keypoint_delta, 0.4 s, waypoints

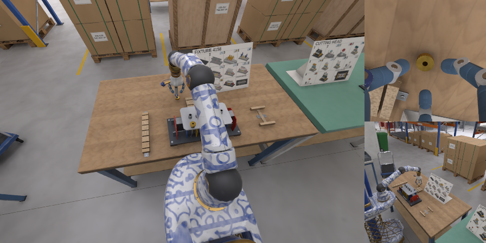R -37 655 665, 1 100 0, 0 0 100, 46, tips 0 -31 147, 27 15 147, -27 16 147. Base. Camera 714, 0 83 55, 100 0 0

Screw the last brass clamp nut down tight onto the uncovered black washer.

R502545501500500505500500496t500500500i499500500m500500500 B500500500
